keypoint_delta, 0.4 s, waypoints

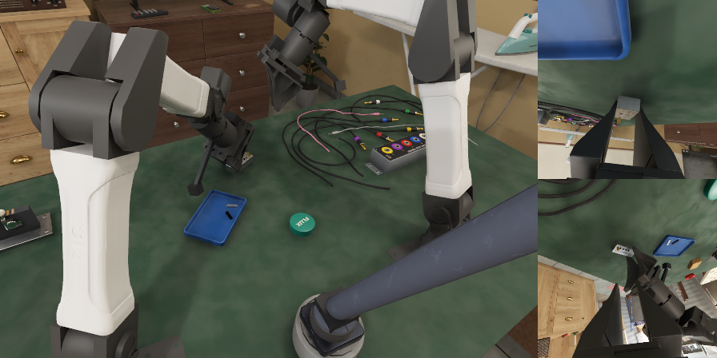R 39 349 658, -55 80 -22, 19 -13 -97, 26. L -61 490 604, 35 78 52, -82 0 57, 29. Camera 1307, 4 66 75, 100 -5 0

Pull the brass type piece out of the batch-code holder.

R497501499498499496500499497 L497490496513504486495503496
